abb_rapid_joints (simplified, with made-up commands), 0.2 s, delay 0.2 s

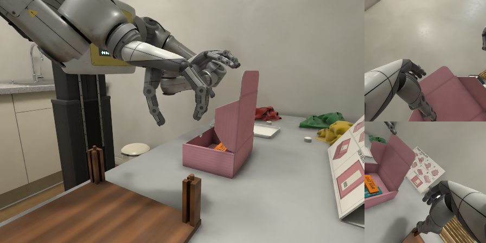R joints 91 83 -126 124 -5 -24 107, 589 -270 953, 19 8 -98, 89 41 21, 55, tips 13 15 134, 25 87 135, 7 86 135, -12 88 132. L joints 51 34 -85 125 -37 -95 93, 566 9 1008, 78 -10 -62, -61 7 -79, 98, tips 9 6 134, 25 -108 136, 6 -109 135, -12 -109 132. Torso joints 721. Base. Camera 798 -604 1037, -50 83 -24, 86 51 1
T_ROB_R: MoveAbsJ [91.2,82.8,-125.7,123.6,-5.0,-23.9,106.6], v10, fine, tool0;
T_ROB_R: g_MoveTo 55.3;
T_ROB_R: Set_thumb [12.7,15.0,134.0];
T_ROB_R: Set_index [25.0,86.6,135.1];
T_ROB_R: Set_middle [6.6,86.4,135.1];
T_ROB_R: Set_ring [-11.5,87.5,131.6];
T_ROB_L: MoveAbsJ [51.2,34.3,-85.2,125.3,-37.4,-94.7,92.6], v10, fine, tool0;
T_ROB_L: g_MoveTo 98.5;
T_ROB_L: Set_thumb [9.3,6.2,134.2];
T_ROB_L: Set_index [24.7,-108.3,135.7];
T_ROB_L: Set_middle [6.3,-108.7,135.4];
T_ROB_L: Set_ring [-11.8,-108.9,131.7];
Set_torso [721.2];
Set_base [0.0,0.0,0.0];

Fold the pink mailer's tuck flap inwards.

T_ROB_R: MoveAbsJ [91.2,82.8,-125.8,123.6,-5.0,-23.9,106.6], v10, fine, tool0;
T_ROB_R: g_MoveTo 55.2;
T_ROB_R: Set_thumb [12.3,15.3,133.9];
T_ROB_R: Set_middle [6.6,86.3,135.1];
T_ROB_R: Set_ring [-11.5,87.4,131.6];
T_ROB_L: MoveAbsJ [53.3,35.6,-84.7,112.9,-42.1,-84.7,101.1], v300, fine, tool0;
T_ROB_L: g_MoveTo 98.4;
T_ROB_L: Set_thumb [9.6,6.3,134.3];
T_ROB_L: Set_middle [6.2,-108.8,135.4];
T_ROB_L: Set_ring [-11.7,-109.1,131.7];
Set_base [-0.1,0.0,0.0];
